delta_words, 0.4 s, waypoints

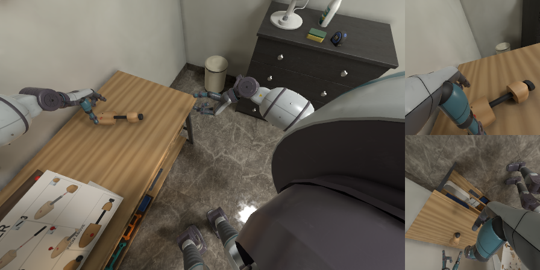R -28 603 490, -99 -1 16, -6 94 -32, 28, tips 21 25 154, 22 92 154, 9 55 92. L -531 654 484, 12 99 0, 1 0 -100, 84, tips 21 13 152, 22 -128 153, 9 -55 94. Base. Camera 750, 0 89 46, 100 0 0

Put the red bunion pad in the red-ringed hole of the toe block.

R right 1 away 1 tipaway 0 open 1i500501500m500500500 L left 6 up 2 near 8 tipaway 0 close 13t501491501i500506501m500501499 B500500500
